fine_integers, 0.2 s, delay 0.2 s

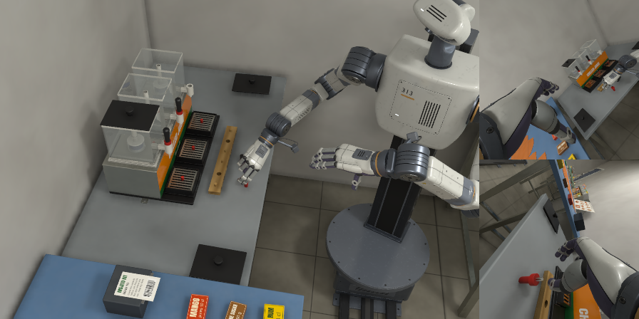R 374 -476 90, 33 -46 -82, 93 31 20, 48, tips 15 15 125, 24 79 126, 6 77 126, -10 40 66, -21 39 60. L 573 -88 525, 0 -36 -93, 0 93 -36, 96, tips 15 12 123, 21 -106 124, 4 -106 125, -13 -107 122, -28 -104 102. Base. Camera 1471 165 1527, -59 -35 -73, -52 85 1
37412,-47640,9048,15597,20234,-2327,4783,1488,1521,12454,2362,7885,12572,629,7723,12559,-980,4010,6614,-2147,3916,5967,57309,-8793,52457,58,-30882,5747,9600,1503,1201,12308,2111,-10566,12423,401,-10619,12530,-1255,-10691,12154,-2814,-10436,10223,0,0,0

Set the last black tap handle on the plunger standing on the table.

34658,-49473,8376,19407,18579,-1792,3462,1489,2093,12459,2366,7104,12574,629,7121,12559,-987,4016,6569,-2095,3914,5910,57306,-8816,52481,58,-30885,5746,9600,1503,1196,12309,2111,-10564,12424,401,-10617,12531,-1256,-10692,12153,-2815,-10435,10223,-17,-5,-1
